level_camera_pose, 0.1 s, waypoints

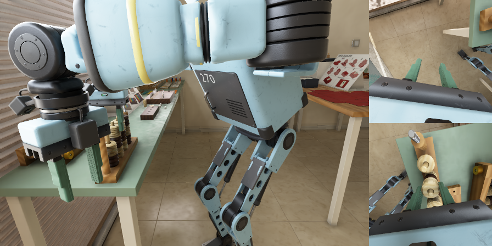R -232 205 601, 0 100 1, -100 0 -1, 41. L -181 198 295, -1 100 0, 49 1 87, 46. Base. Camera 1109, -1 32 95, 100 5 0
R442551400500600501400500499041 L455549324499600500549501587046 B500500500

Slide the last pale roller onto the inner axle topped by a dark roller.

R442551400500600501400500499054 L455550324500600499549501587046
